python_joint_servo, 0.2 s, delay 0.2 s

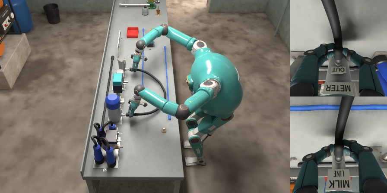R joints 117 63 -78 94 90 -82 -35, 597 -164 966, 27 2 -96, -4 100 0, 17, tips 0 -18 144, 12 15 147, -12 18 146. L joints 104 80 -69 93 90 -81 -55, 598 317 960, 27 -2 -96, 6 100 0, 17, tips 0 17 144, 12 -16 146, -12 -17 146. Torso joints 404. Base. Camera 491 1557 2357, 0 -71 -70, -100 0 0
right.servo_j([2.037, 1.097, -1.368, 1.640, 1.571, -1.429, -0.605])
right.gripper.move(0.017)
right.move_thumb(0.000, -0.018, 0.144)
right.move_index(0.012, 0.015, 0.147)
right.move_middle(-0.012, 0.018, 0.146)
left.servo_j([1.822, 1.395, -1.204, 1.628, 1.576, -1.413, -0.956])
left.gripper.move(0.017)
left.move_thumb(0.000, 0.017, 0.144)
left.move_index(0.012, -0.016, 0.146)
left.move_middle(-0.012, -0.017, 0.146)
torso.move(0.404)
base.move(0.000, 0.000, 0.000)

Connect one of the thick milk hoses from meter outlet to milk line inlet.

right.servo_j([2.031, 1.088, -1.368, 1.620, 1.541, -1.407, -0.611])
right.gripper.move(0.002)
right.move_thumb(0.000, 0.016, 0.124)
right.move_index(0.012, -0.013, 0.132)
right.move_middle(-0.012, -0.010, 0.133)
left.servo_j([1.817, 1.380, -1.201, 1.606, 1.554, -1.391, -0.965])
left.gripper.move(0.002)
left.move_thumb(0.000, -0.016, 0.125)
left.move_index(0.012, 0.011, 0.133)
left.move_middle(-0.012, 0.010, 0.133)
